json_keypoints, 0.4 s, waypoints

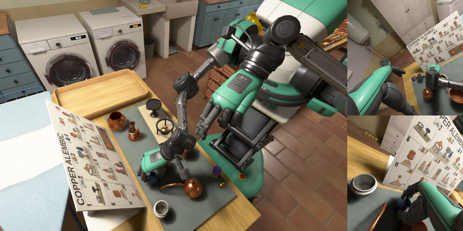R 661 -65 43, 0 0 -100, 87 -49 0, 29, tips 15 24 125, 24 67 125, 7 68 125, -10 40 66, -21 39 59. L 531 43 364, 0 0 -100, -100 0 0, 96, tips 15 12 123, 24 -105 124, 6 -106 125, -10 -40 66, -21 -39 59. Camera 818 180 694, -48 -49 -73, -75 66 5
{"right": {"points": [660.9, -65.5, 163.1, 640.0, -53.0, 43.1, 682.5, -77.1, 43.1], "thumb": [15.4, 23.9, 124.7], "index": [23.8, 67.5, 125.4], "middle": [6.5, 68.1, 125.1], "ring": [-9.9, 40.5, 66.1], "little": [-20.9, 38.9, 59.2]}, "left": {"points": [530.8, 43.4, 484.3, 472.7, 43.4, 364.4, 588.7, 43.5, 364.3], "thumb": [15.2, 12.3, 123.0], "index": [24.0, -105.5, 124.3], "middle": [5.9, -106.2, 125.3], "ring": [-9.7, -40.4, 66.5], "little": [-20.9, -38.6, 59.4]}}

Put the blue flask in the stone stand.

{"right": {"points": [660.7, -64.2, 169.1, 647.9, -57.6, 49.0, 674.5, -72.5, 49.2], "thumb": [16.3, 40.4, 120.7], "index": [22.8, 59.2, 123.5], "middle": [5.6, 60.6, 122.4], "ring": [-9.9, 40.5, 63.1], "little": [-20.9, 38.9, 56.2]}, "left": {"points": [531.1, 43.1, 484.0, 472.9, 43.1, 364.1, 588.9, 43.2, 363.9], "thumb": [15.1, 12.0, 123.1], "index": [24.1, -105.5, 124.3], "middle": [6.0, -106.3, 125.3], "ring": [-9.8, -39.7, 66.3], "little": [-20.6, -38.6, 59.3]}}
